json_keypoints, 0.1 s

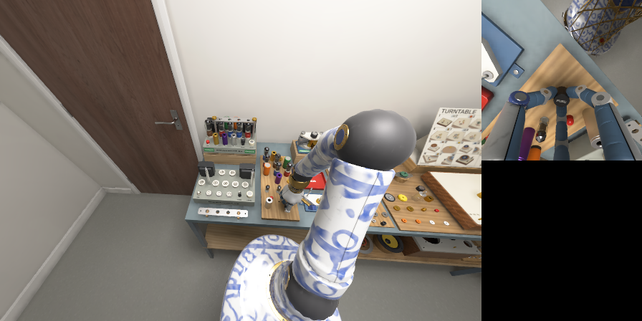R 380 -46 914, 0 0 -100, -23 97 0, 18, tips 0 -17 146, 14 9 146, -16 9 146. Base. Head 3 48. Camera 20 155 1613, 67 4 -74, 5 -100 0
{"arm": {"points": [380.1, -45.1, 1033.9, 384.3, -64.1, 914.0, 375.5, -27.2, 913.8], "thumb": [0.0, -16.7, 145.7], "index": [13.7, 8.6, 145.9], "middle": [-15.8, 8.6, 145.8]}, "base": [0.0, 0.0, 0.000], "head": [0.055, 0.837]}

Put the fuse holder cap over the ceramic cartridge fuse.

{"arm": {"points": [384.2, -14.4, 1070.3, 388.4, -26.0, 950.4, 380.6, -4.0, 950.2], "thumb": [0.0, 3.1, 134.6], "index": [-9.4, -5.9, 129.4], "middle": [9.6, -4.8, 128.8]}}
